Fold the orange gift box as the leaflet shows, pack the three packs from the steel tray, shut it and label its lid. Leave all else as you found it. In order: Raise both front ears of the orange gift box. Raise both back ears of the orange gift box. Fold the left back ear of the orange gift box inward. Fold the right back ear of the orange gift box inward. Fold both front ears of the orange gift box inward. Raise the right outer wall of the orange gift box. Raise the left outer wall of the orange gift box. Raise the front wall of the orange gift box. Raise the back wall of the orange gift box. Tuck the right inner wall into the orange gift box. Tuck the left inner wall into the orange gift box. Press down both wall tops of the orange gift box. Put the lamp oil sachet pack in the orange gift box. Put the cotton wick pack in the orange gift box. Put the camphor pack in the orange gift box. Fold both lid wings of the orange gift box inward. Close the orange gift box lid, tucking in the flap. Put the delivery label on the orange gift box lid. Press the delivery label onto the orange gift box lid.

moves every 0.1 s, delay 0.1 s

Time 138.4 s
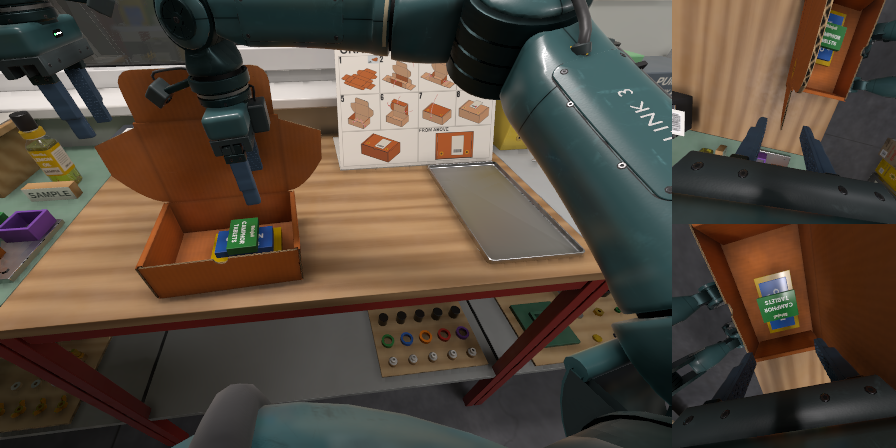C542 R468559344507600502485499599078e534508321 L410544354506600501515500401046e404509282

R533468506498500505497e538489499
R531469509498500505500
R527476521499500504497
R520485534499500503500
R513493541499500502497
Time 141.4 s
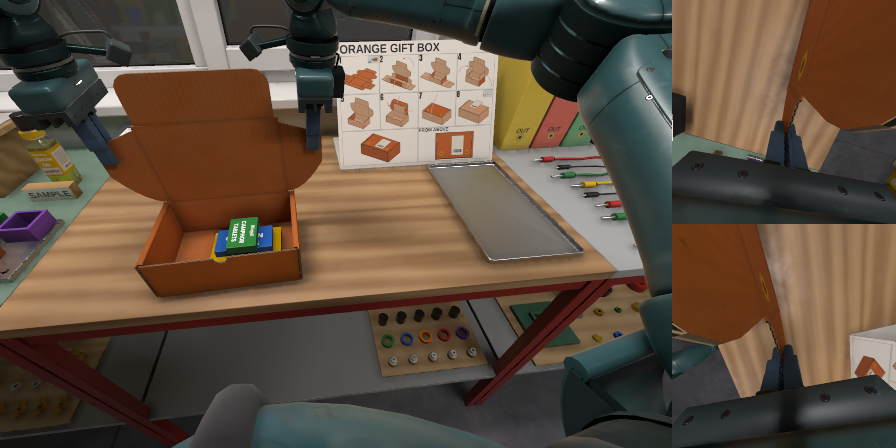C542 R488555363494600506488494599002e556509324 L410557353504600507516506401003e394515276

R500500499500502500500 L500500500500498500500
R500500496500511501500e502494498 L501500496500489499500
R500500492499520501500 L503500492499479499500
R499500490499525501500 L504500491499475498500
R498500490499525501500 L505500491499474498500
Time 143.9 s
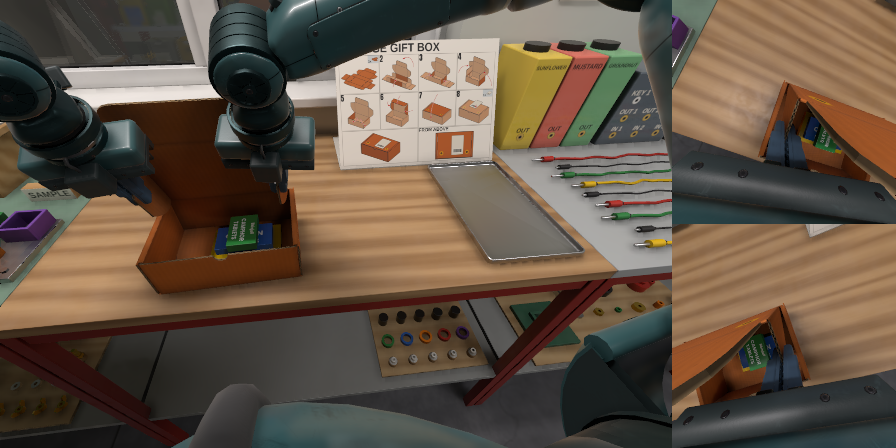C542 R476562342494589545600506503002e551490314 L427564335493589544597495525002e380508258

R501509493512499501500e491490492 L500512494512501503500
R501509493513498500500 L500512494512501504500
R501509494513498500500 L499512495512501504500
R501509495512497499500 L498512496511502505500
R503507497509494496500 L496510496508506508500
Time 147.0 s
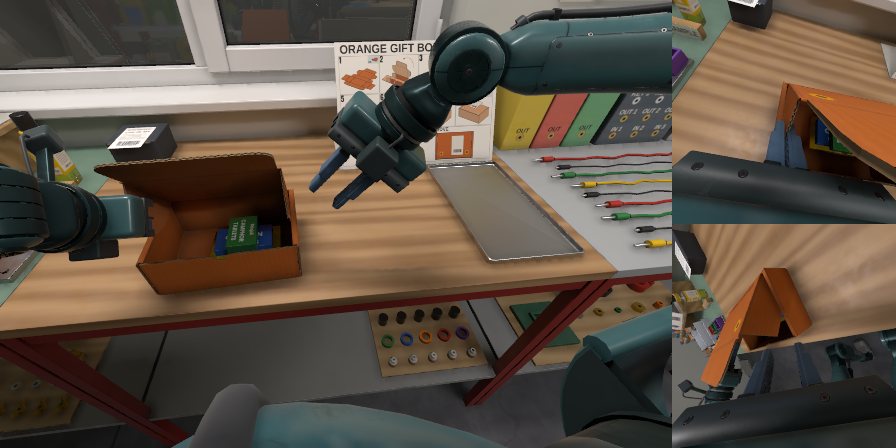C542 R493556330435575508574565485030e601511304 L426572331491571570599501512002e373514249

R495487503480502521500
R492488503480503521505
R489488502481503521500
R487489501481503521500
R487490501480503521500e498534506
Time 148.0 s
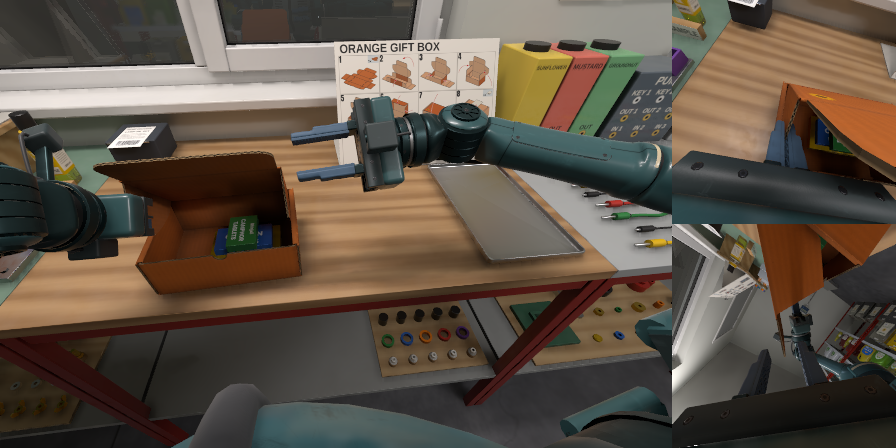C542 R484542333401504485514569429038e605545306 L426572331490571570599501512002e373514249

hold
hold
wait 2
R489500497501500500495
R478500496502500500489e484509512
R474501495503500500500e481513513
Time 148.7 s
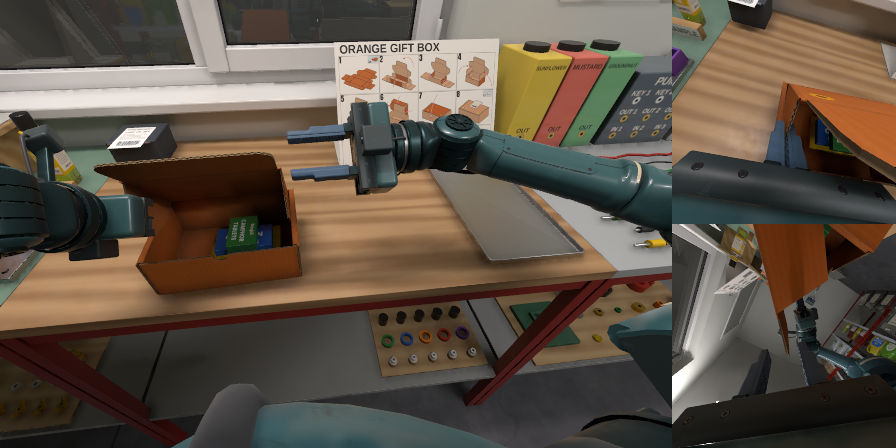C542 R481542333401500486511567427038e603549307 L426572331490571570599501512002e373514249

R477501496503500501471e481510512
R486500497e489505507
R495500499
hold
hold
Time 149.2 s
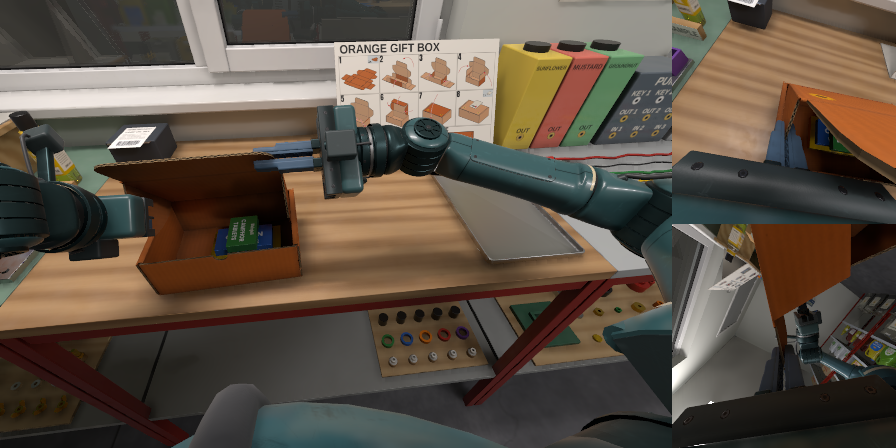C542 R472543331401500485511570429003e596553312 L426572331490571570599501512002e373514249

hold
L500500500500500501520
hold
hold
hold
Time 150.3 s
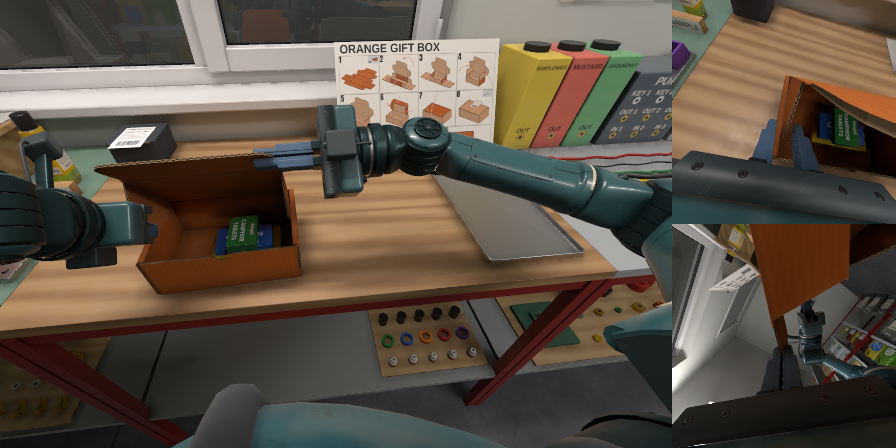C542 R472542331401500485510570429002e596553312 L427574326490574566599502513022e373514248

L501505469493500499500
L480500479
L459495490498501501508
L456484501498507506500e490507461
R500501499502500500500 L465472509498514513511e497497476
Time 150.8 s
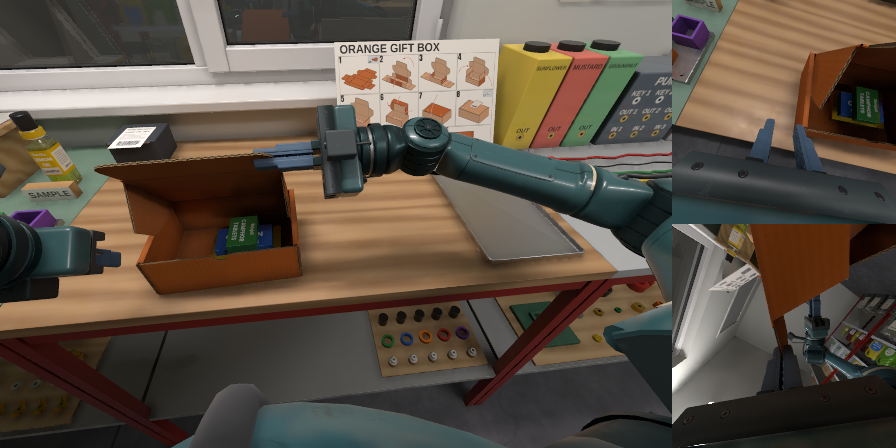C542 R472542331401500486510570429002e596553312 L416573315491580560599504511030e367518234

R501504497512499502500e498513497 L477467513499519517500e502492490
R501508494523499503500e497525494 L487467513499522519507
R501510494528499504500 L494471510498522520500
R501511495529500505500 L497477506498522520507
R500512496530500505500 L499481504499523520500
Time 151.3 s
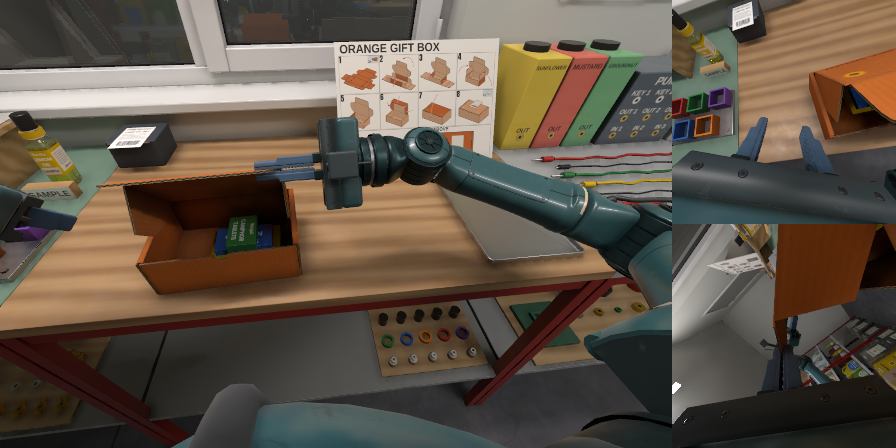C542 R472546329401500485507590457002e595561310 L406557321488577562590536473050e367514228

R500512497530500504500 L501482502499523520506
R500512498530500504500 L502483501499522520500
R500512499530500504500 L502483501499522520507
R499512501530500504500e497512495 L501483501498522519500e502492496
R499512502530500503500 L501483502498522519506
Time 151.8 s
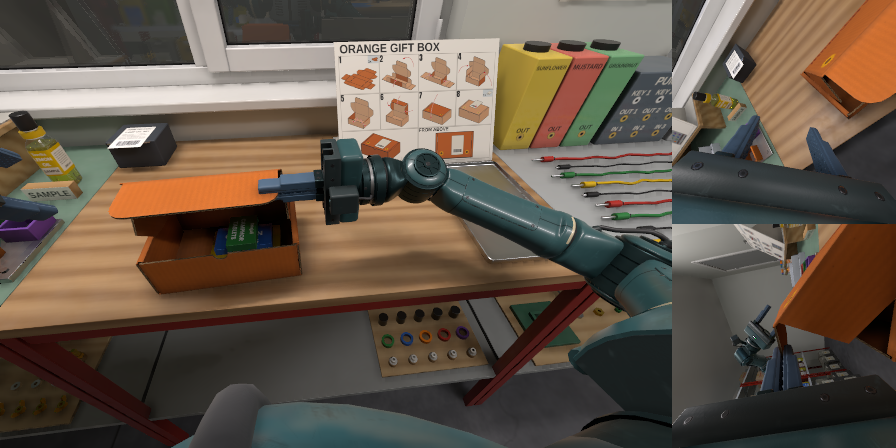C542 R473552327401499485497599511002e594571306 L407547322487573567551563441066e368512227

R499512503529500503500 L501483501499522520500
R499512505529500503500 L501484501499521518500
R499512506530500503500 L501490501499513511500
R499510507528500503500 L504497501
R499507505517500501500 L519500503
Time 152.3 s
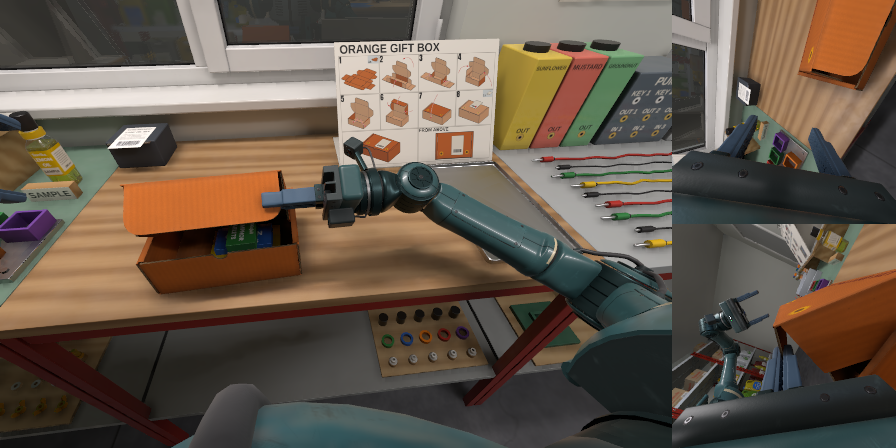C542 R472558330401498485489579561002e590579303 L408540323489571570510570430072e368509225

R499502501505501499500 L537500506e512478523
R500498498490501496500 L546500508e518472530
R501494495479500495500 L546500508501500500500e521474531
R501491494473500494500 L545500508e524476532
R502490495472500494500 L545500508
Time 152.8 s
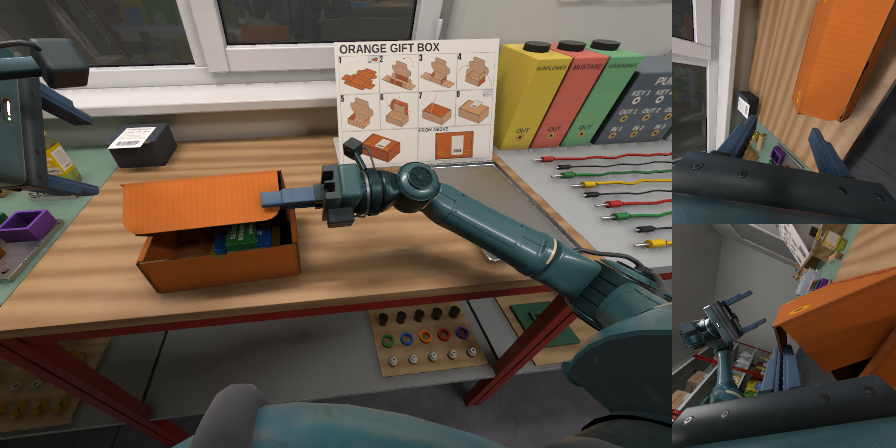C542 R472556329401499485492589545002e591577304 L431540327489571570511571430072e379496241

R502489496473500494500e509479508 L546500507
R501489497475500495500e507480508 L546500507
R501493499485500497500 L546500507
L545502508
R500501499500499499500 L541511508e535491527
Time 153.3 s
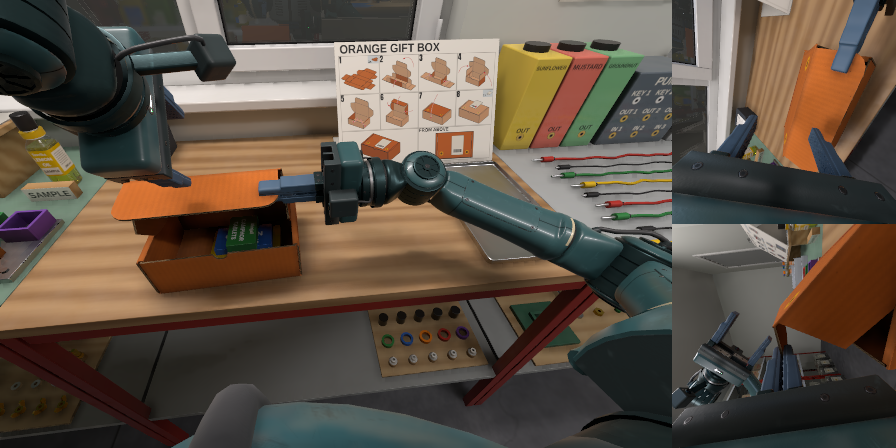C542 R473552328401499486497599512002e594571306 L456540330489571570511571430072e397487259

R500501499 L534519508
L519514505
hold
L500500499
hold
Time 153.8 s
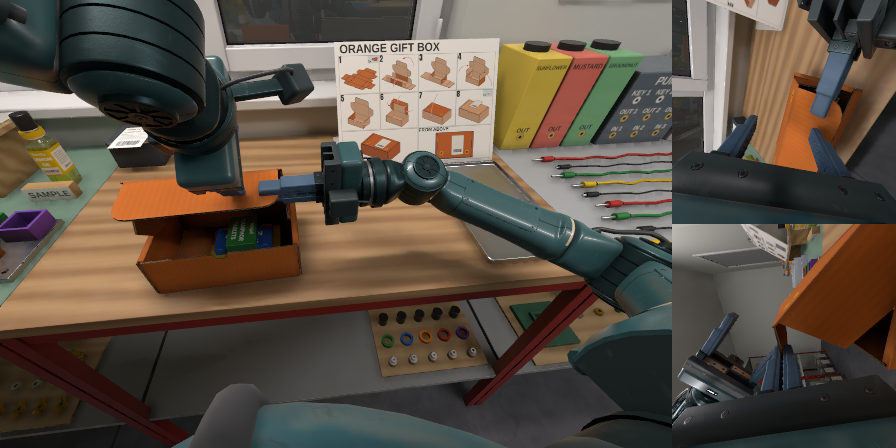C542 R473552328401499486497599512002e594571306 L466545332489571570511571430072e405486265

R500500500500499499525
hold
hold
R500500500
hold
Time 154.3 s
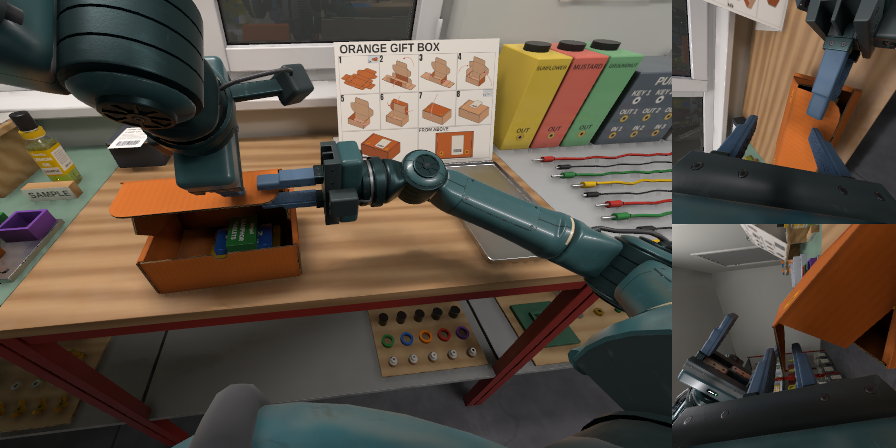C542 R473552328401500485498599512027e594571306 L466545332489571570511571430072e405486265

hold
R503500500
R522500503
R539502509500500499494
R535508521500501493500
R520515533499501488492
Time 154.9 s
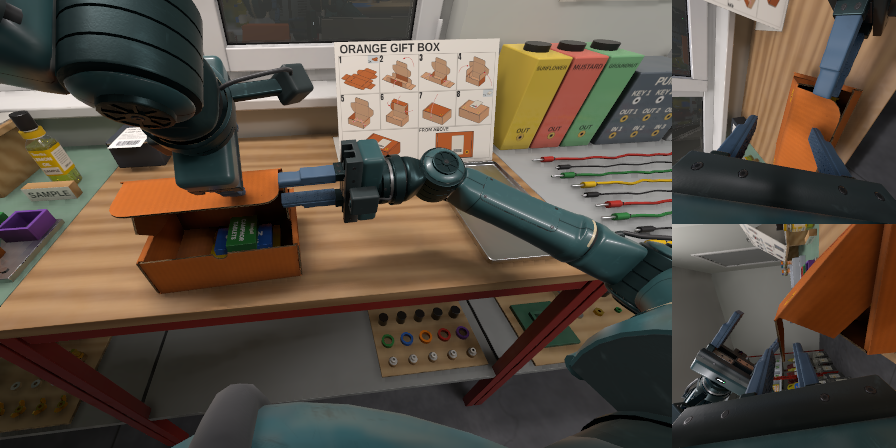C542 R482553329401501485499599512022e600570301 L466545332489571570511571430072e405486265

R507520539499501484500
R498522540499501482496
R492520541499501482500e475485527
R487519542499501482500e469483529
R483516542500501482500
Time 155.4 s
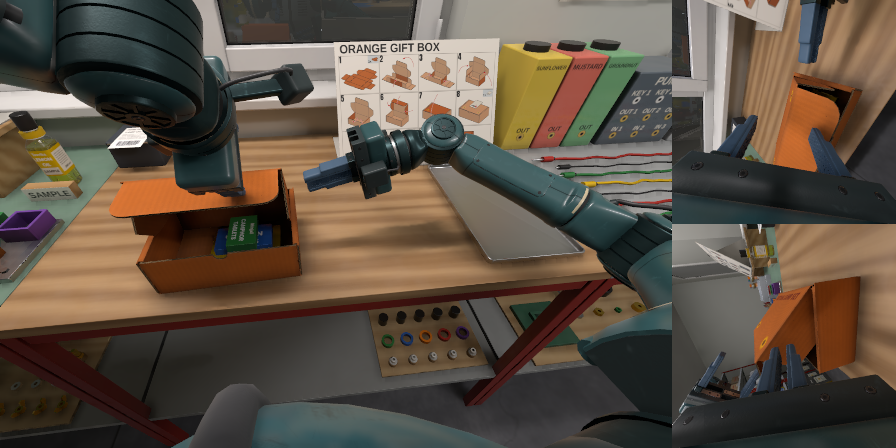C542 R485563349405528486527596510009e594562310 L466545332489571570511571430072e405486265

R480515540500502482500
R474517533500502484500
R468521524500501487491
R462525509500501492500
R460526496 L500501501
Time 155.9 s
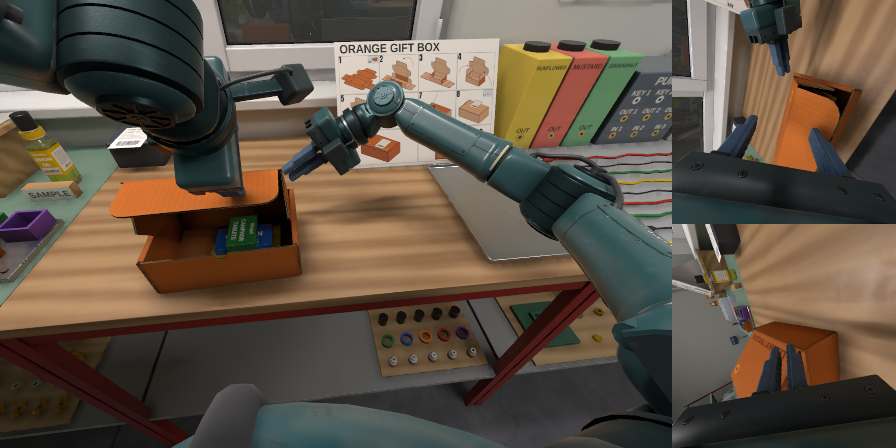C542 R472572369418555487555583509008e571555324 L466545332489571570511571430072e405486265

R465524491e479508501 L499503502
R473519492 L499506503
R485509496 L499516504
R495503498 L499525506
L498526509
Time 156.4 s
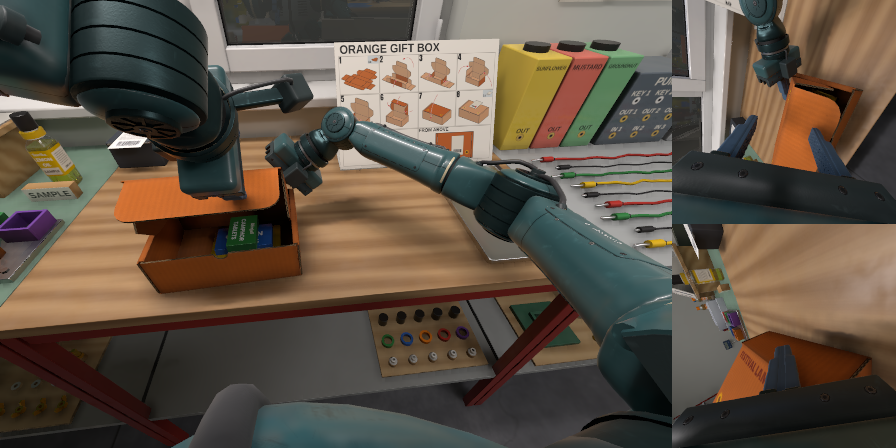C542 R456583366419558488557582508000e559558326 L466549333490571570511570430072e405487267

L498523510
L498520510
L498519509501501501490
L499522504e504508508
L500525498501500500486e505507508
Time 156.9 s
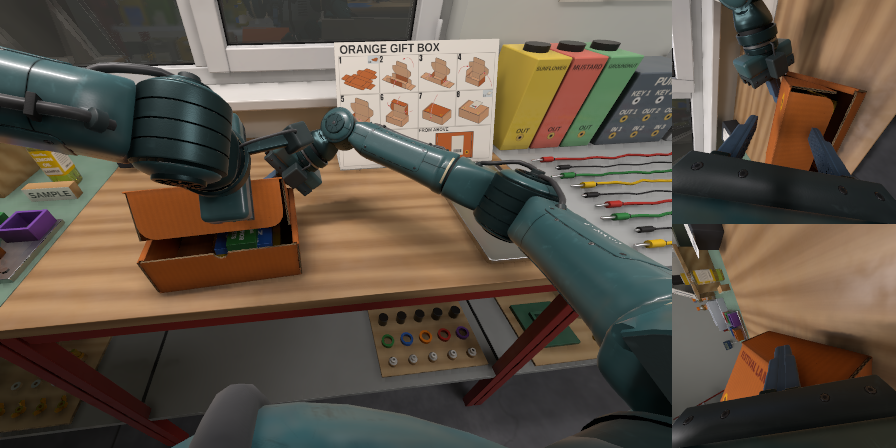C542 R456583366419558488557582508000e559558325 L465561338490571570510570430067e406493273

L501527494
L501526493
L501517496
L500507499
hold
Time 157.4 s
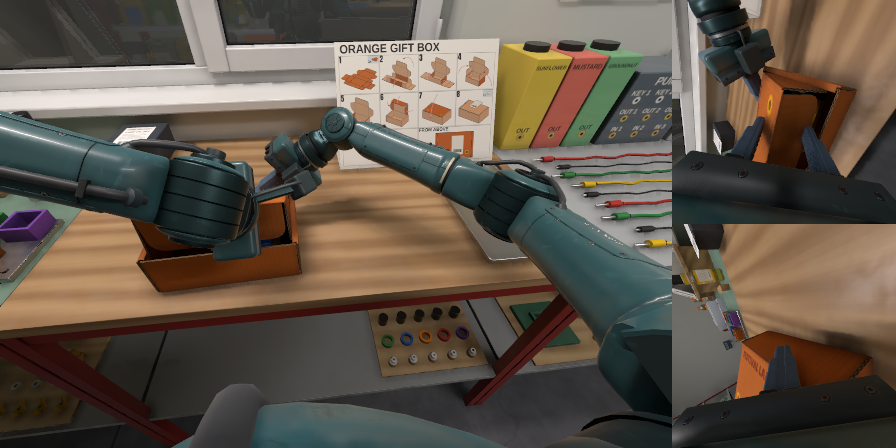C542 R456583366419558488557582508000e559558325 L465572335490570570510571431053e408497277

hold
L500504496491500499505
L501506491484500498500
L501504492482500497500
L501503494482500497497
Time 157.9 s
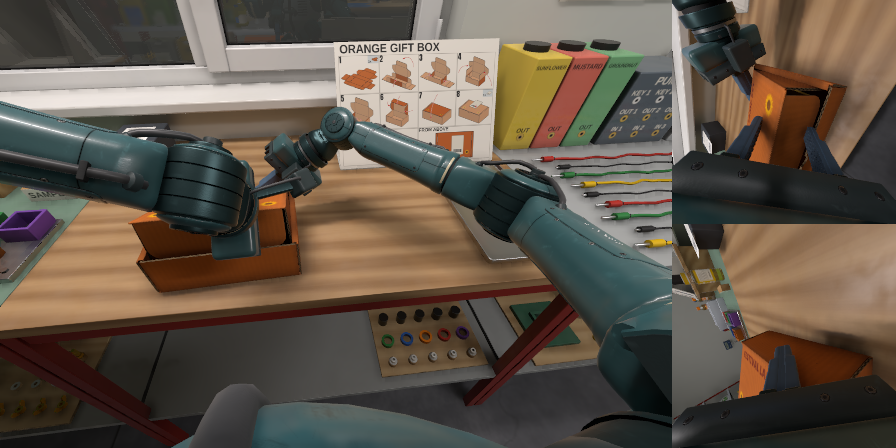C542 R456583366419557488557582508000e559558325 L465574333491578562511563423059e407497277

L501507494485500497500
L501512495489500498500
L501516496494500499500e503505505
L501518497
L500516498
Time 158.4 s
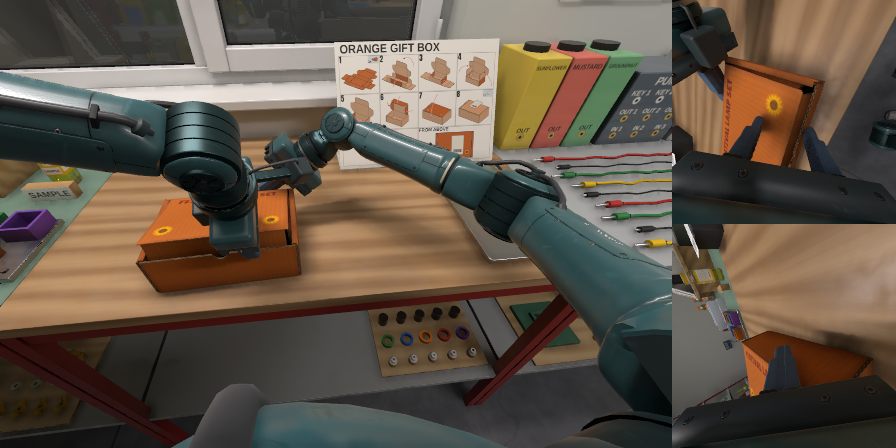C542 R456583366419557488557582508000e559558325 L466578330494590542513543411056e406500278

L500513499
L500508500499500500503
hold
hold
hold
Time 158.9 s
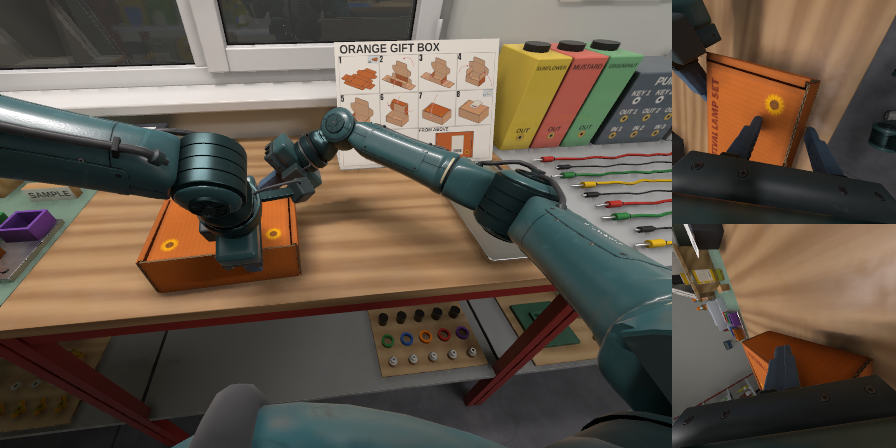C542 R456583366419557488557582508000e559558325 L466584329494591542513542410059e406503279

hold
R508482506503496499500 L497478498501500500500
R516465510507491498500 L492459496502499501494
R518467505511485497500 L476462496505499502500e481481474
R515482497513480495500 L459476499508498502490e470490469
R512491493515479494500 L449485502509498502500e465498467
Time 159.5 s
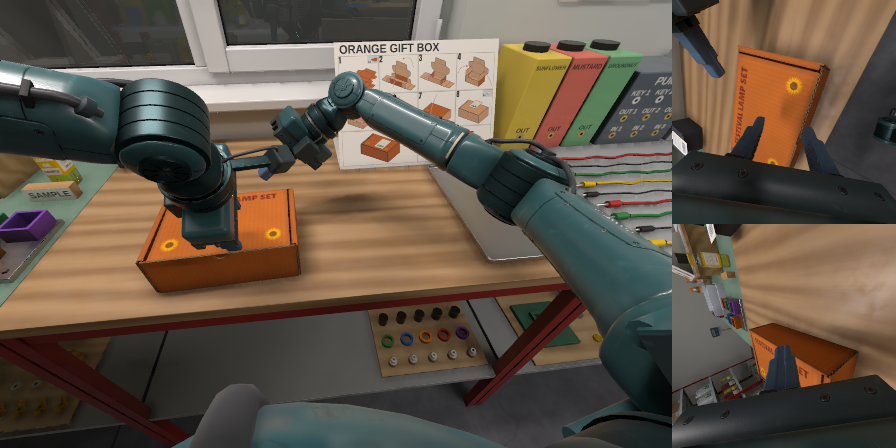C542 R462572368424562482557577528000e558551327 L458570329492588547513548413049e401497272

R511494491516478494500 L446488502510498503496e465503465
R511496491515478494500 L447489502510498503500e466507464
R510498491515478494500 L447490502510497503495e468511464
R510498490516478494500 L447490503510497503500e470514463
R510497490516478494500 L447491506510498503500e474517465
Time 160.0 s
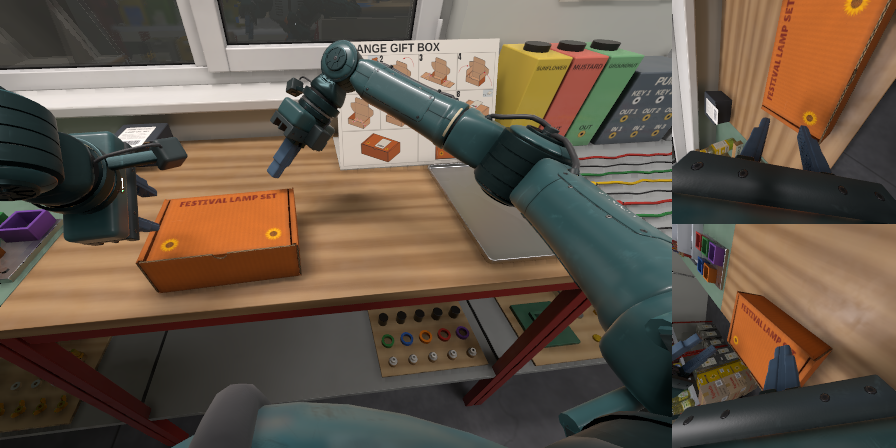C542 R468569363441577475543556570000e556544328 L429564330486577562515564424040e382499253

R510497490515479495500 L452496516510498503500
R510498490515479495500 L458502529511497503495e486525494
R511499491515479494500 L464507537510497503500e491526506
R510498491515478494500 L467509542510498502500e498518513
R510497490515478494500 L469509543510498502500
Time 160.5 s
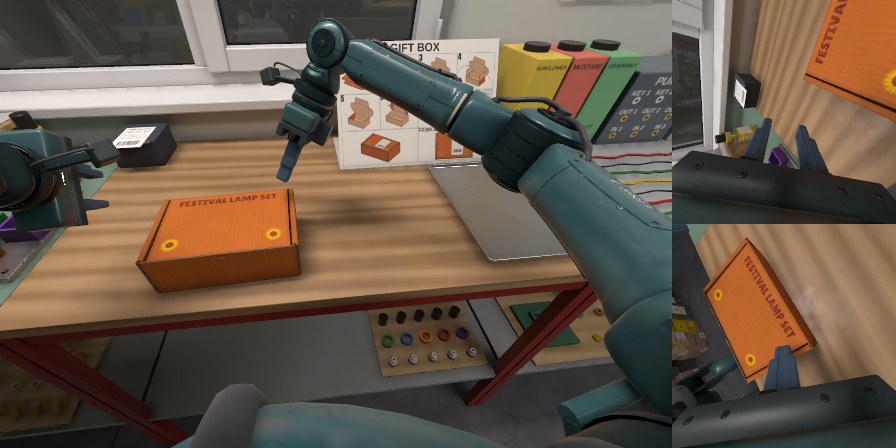C542 R474568358459589480513527595000e557539328 L406564344480563575514578439035e372511244

R510497490515478494500 L470510543510498503500
R510497490515478494500 L471510543510498503500
R509498491514480495500 L471509544510498502495
R506499495509488497500 L471509544510498502500
L470509544510498502497e511519526
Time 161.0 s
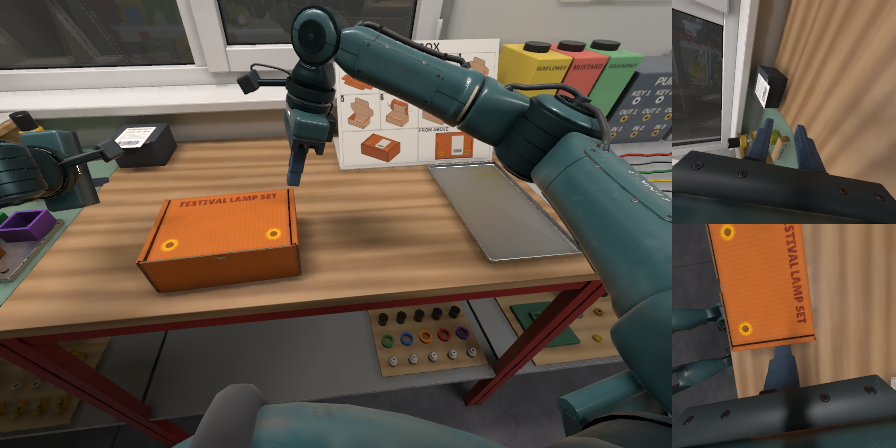C542 R479567353475596493476500597000e559536328 L389569368474547584512588454030e374520255

Re500497500 L471509543510498502500
L474508540509498502500
L485505525506499501500
L496501509
hold
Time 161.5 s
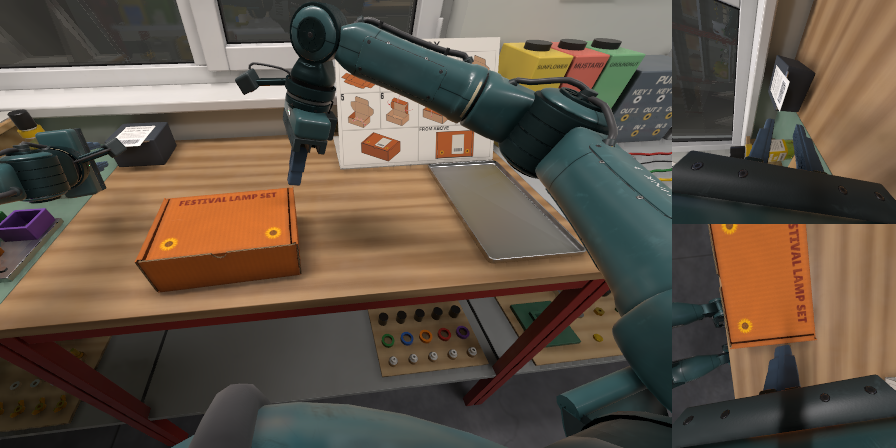C542 R479566352475597494475500597000e560534328 L376573386470534589510594467027e380530267

hold
hold
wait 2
L502500500
hold
hold
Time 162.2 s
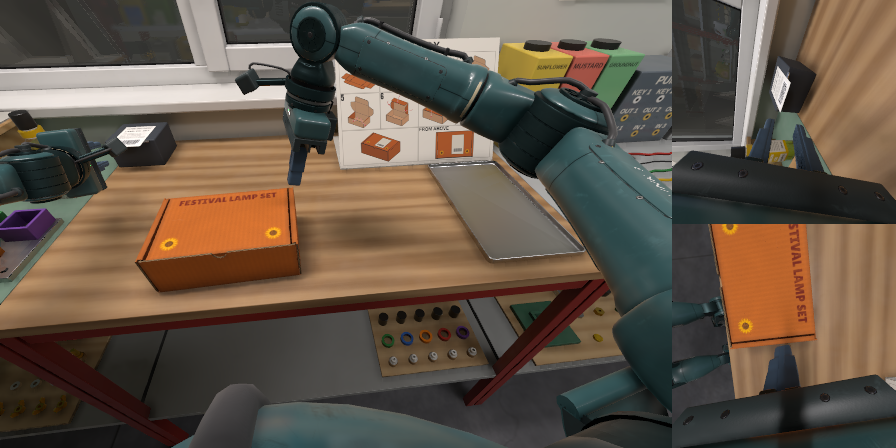C542 R479566352475597494475500597000e560534328 L376573386471534589511594468027e380530267

hold
B501502498
B503508494
B506516488
B508524483
B510528480
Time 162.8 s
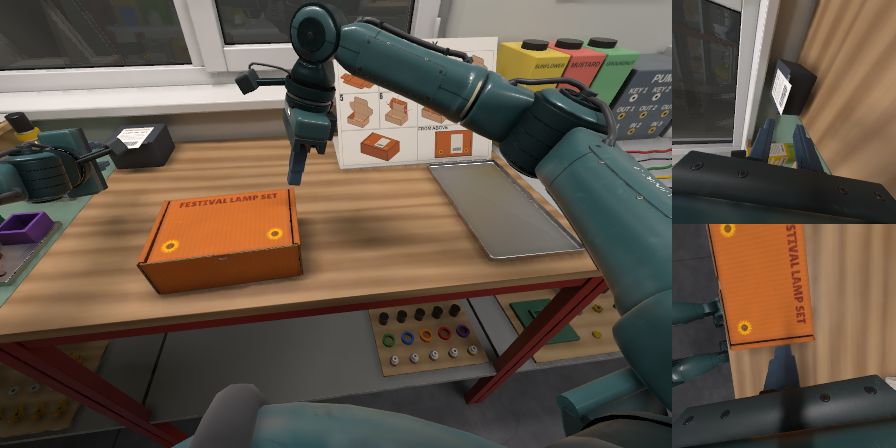C542 R479566352475597494475500597000e560534328 L377573386471534589511594468027e380530267

L499500500 B510529478
B509526480
B508521484
B505514489
hold
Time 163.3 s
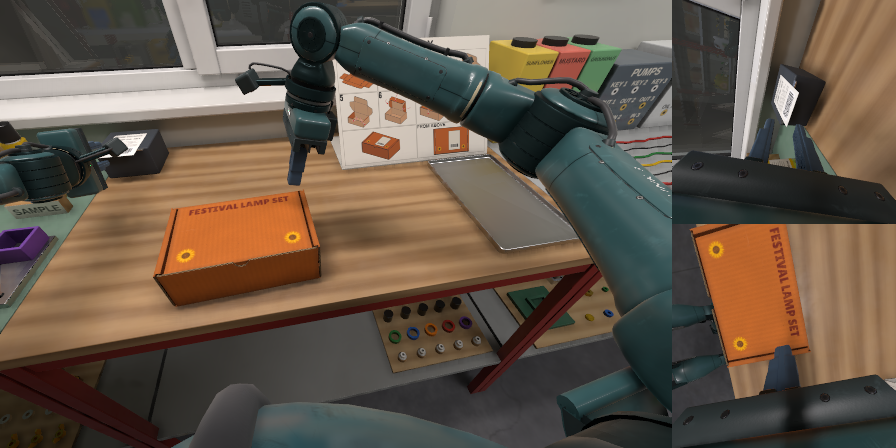C542 R479566352475597494475500597000e560534328 L376573386471534589511594468027e380530267

hold
hold
hold
hold
hold
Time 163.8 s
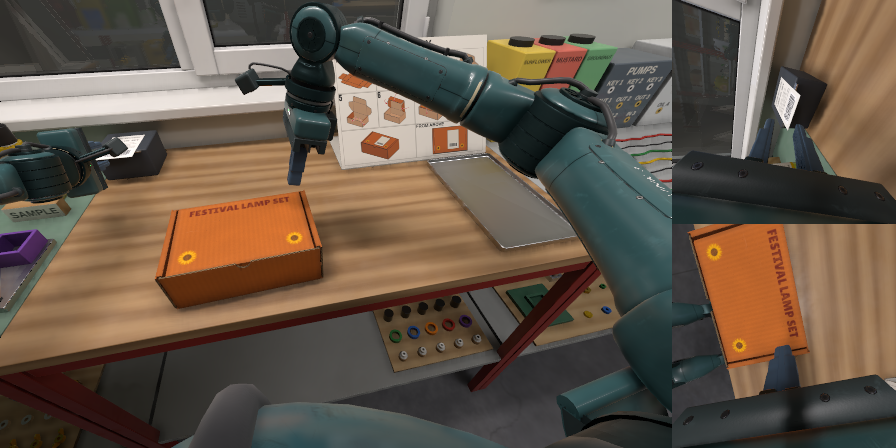C542 R479566352475597494475500597000e560534328 L377573386471534589511594468027e380530267

L498506506506500502500
L496512511512501504500
L496515512514502505500
L496513512514501505500
L495511515511501503500
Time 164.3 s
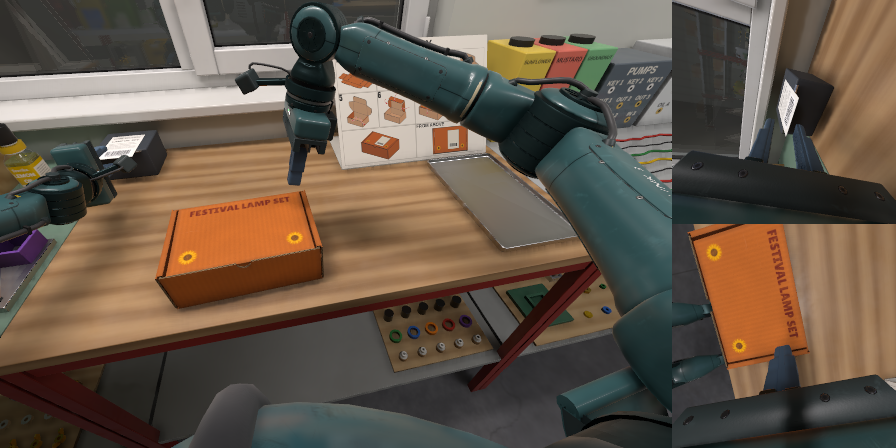C542 R479566352475597494475500597000e560534328 L375577391471517594505598483027e381542268

L494509517508501502500
L495505517505500502500
L496502515
L497499509
hold
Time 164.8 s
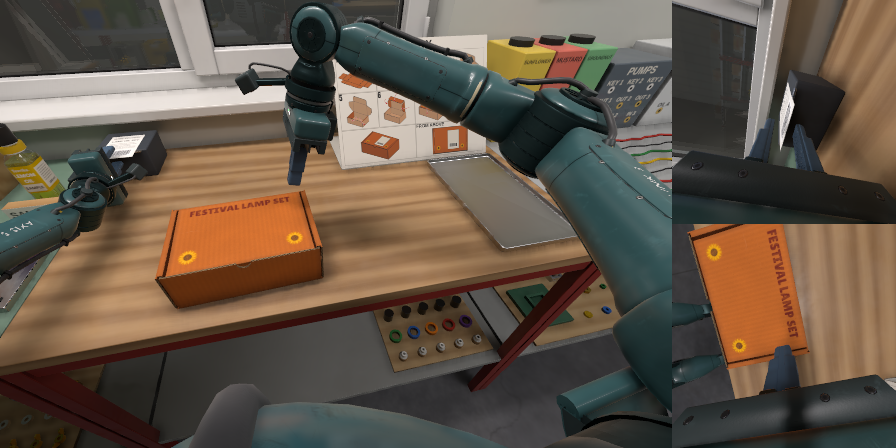C542 R479566352475597494475500597000e560534328 L372581399471507595502600494027e390554275

hold
L500500500500500500473
hold
hold
hold
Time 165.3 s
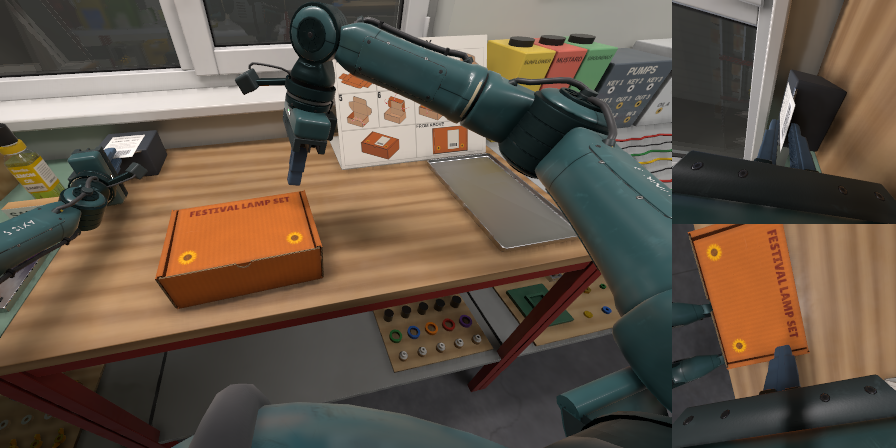C542 R479566352475597494475500597000e560534328 L372581400471507595502600494011e391555276

hold
hold
hold
hold
L503479492
L507461483
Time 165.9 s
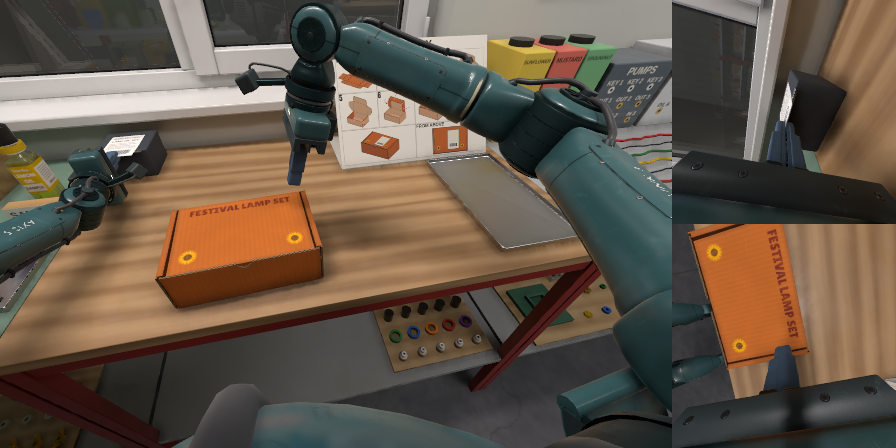C542 R479566352475597494475500597000e560534328 L372581400470507595502600494000e391555276

L514461472499500500500e470465476
L522474468
L528486464498500499500
L531494462498499499500
L532496462498499500500
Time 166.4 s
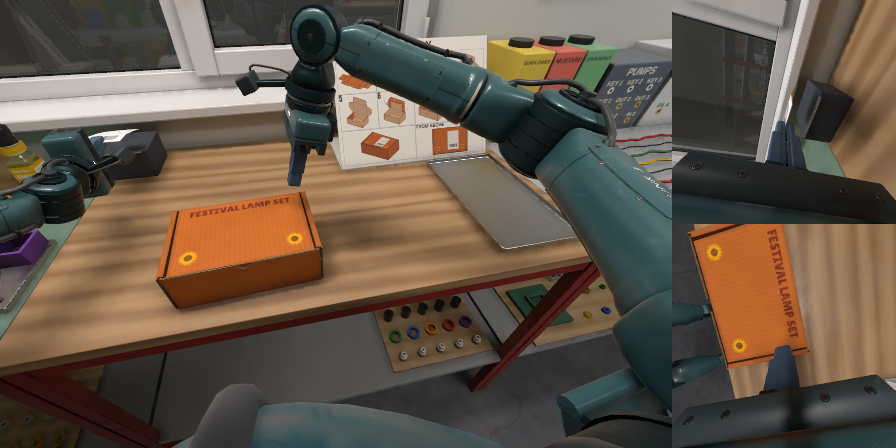C542 R479566352475597494475500597000e560534328 L382565385471508595503600492000e377541263

L533497462498499500500e490492484
L533497462498499499500e492494486
L533497462e493495488
L533496461499500499500
L533497461498499499500
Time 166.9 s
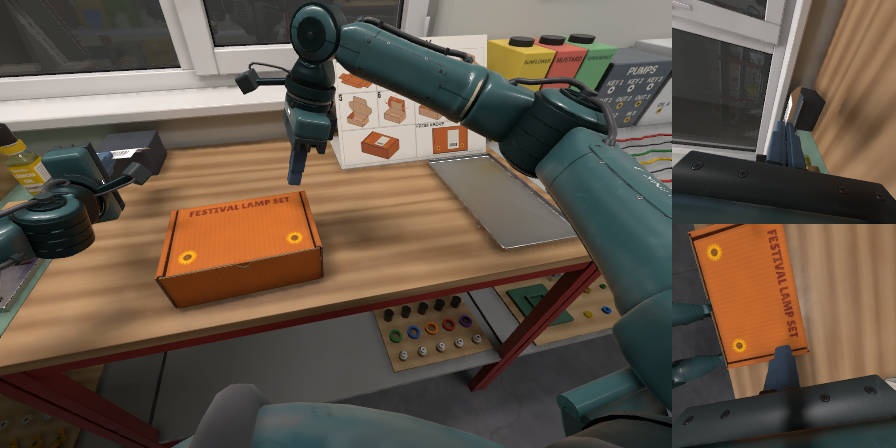C542 R479566352475597494475500597000e560534328 L399562364469512594504599489000e372537254

L534496462
L535498464498499500500
L538499469498499499500e508500515
L543500475498499499500e513498526
L547501480
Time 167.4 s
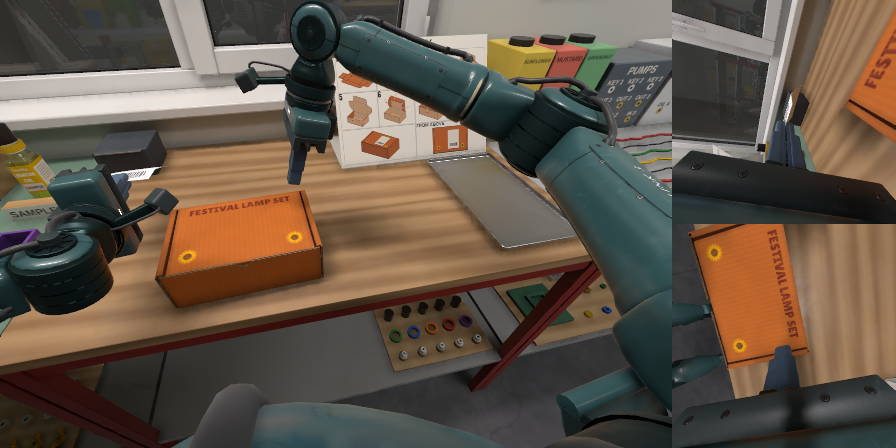C542 R479566352475597494475500597000e560534328 L418561343468515594505599485000e372537255

L550502484499499499500
L550502486498499499500
L549502486e539507541
L547502487498499499500e542506538
L547503488e547488538
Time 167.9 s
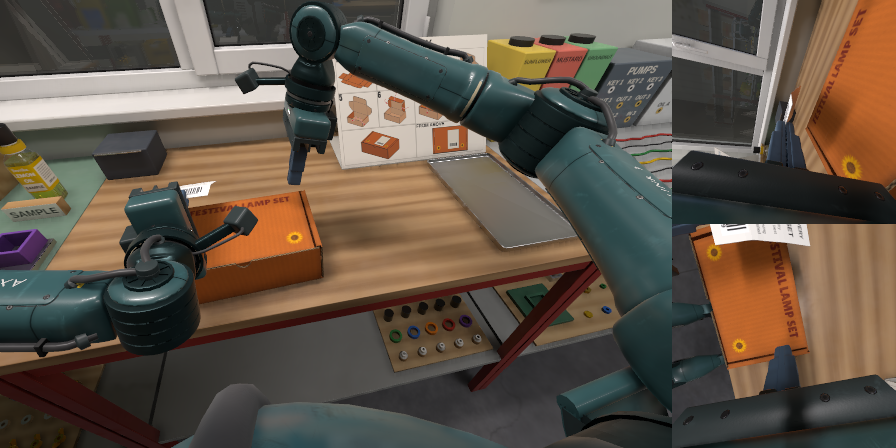C542 R479566352475597494475500597000e560534328 L444562334467519593506598482000e388541276

L545508491499500500500e557453536
L541512495e564442528
L529511498e550462516
L513507499e524487505
hold
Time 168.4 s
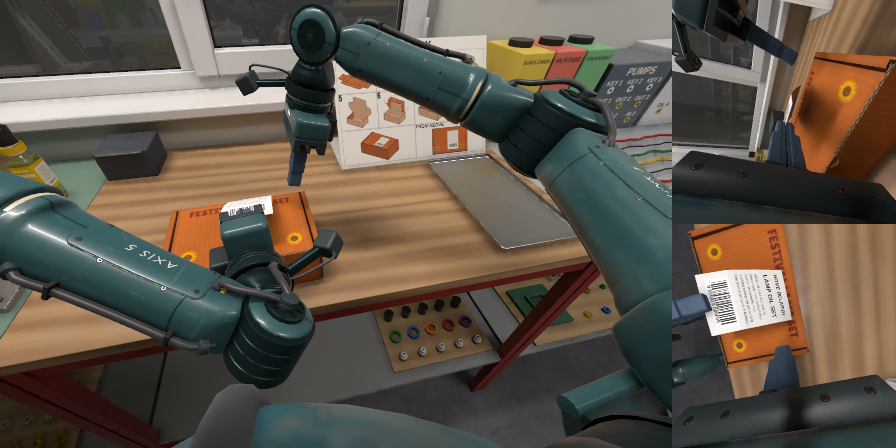C542 R479566352475597494475500597000e560534328 L466566329467520592506598481000e418523292

hold
hold
hold
R485503496 L501512499
R470507492 L502523498e508511505
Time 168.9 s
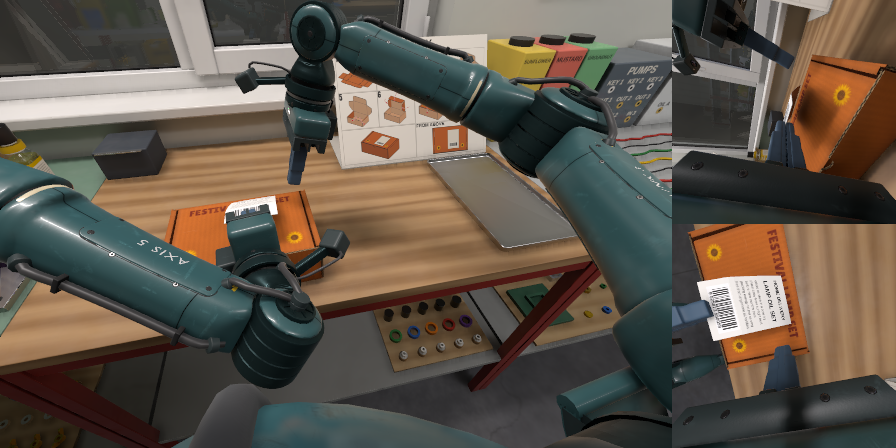C542 R479566352475597494475500597000e560534328 L467566329467521592507598480000e419522292

R465509490 L501523499e512509504
R467509491500501500500 L501517499e509506503
R474516493 L501509499
R483522495 L500503500
R492522497 L500501500
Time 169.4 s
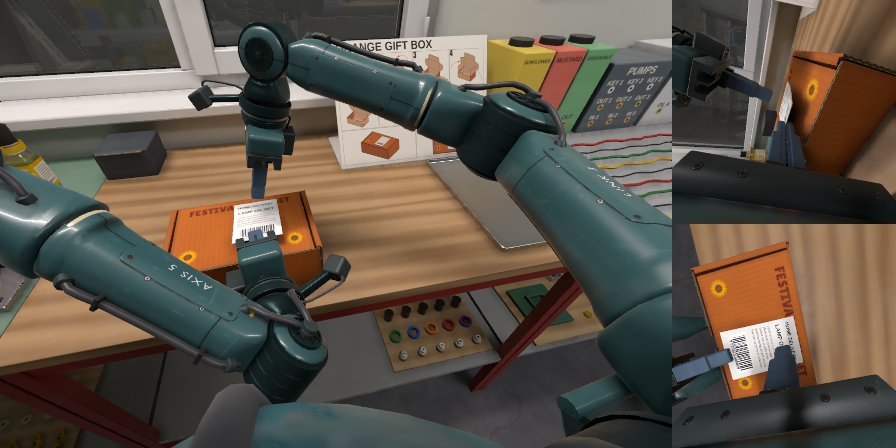C542 R463571348475597494476500597000e546536329 L468576329467521592507598480000e423527294

R497515499 L500500500500500500511
R500508500 L500498500
R500506500 L500497500
hold
L500499499
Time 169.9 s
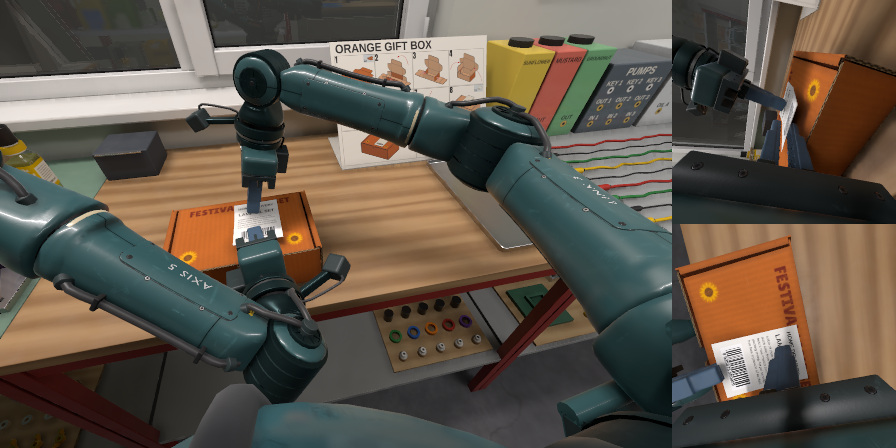C542 R461577348475597494476500597000e545539329 L468576329467521592507598481011e423526294

hold
hold
L484500496500493500500e512477498
L466500491500486500500e514462496
L458496490500483500500e506468493
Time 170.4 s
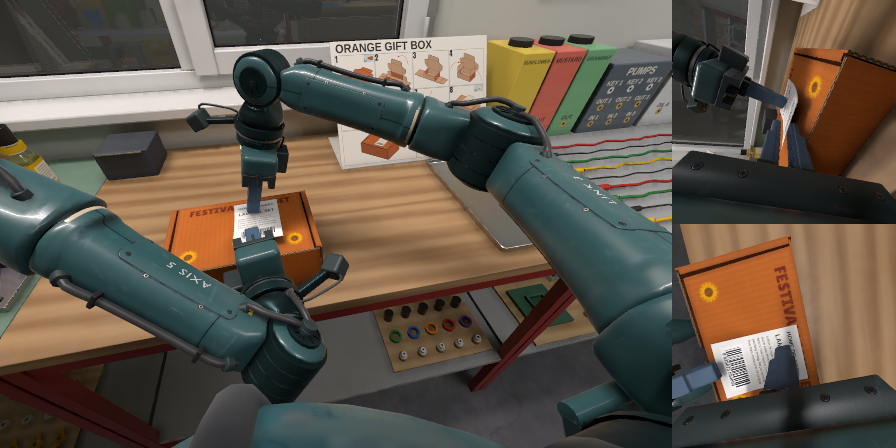C542 R461577348475597494476500597000e545539329 L465576328463521591508598481011e425522293

L457493493500484499513e495474491
L459484502500489499500e489464484
R500504499500500500514 L461476511500494500523e480462479
R501494494 L462475514500497500500e471470476
R503484487499500500525 L462479514500498500518e468478476
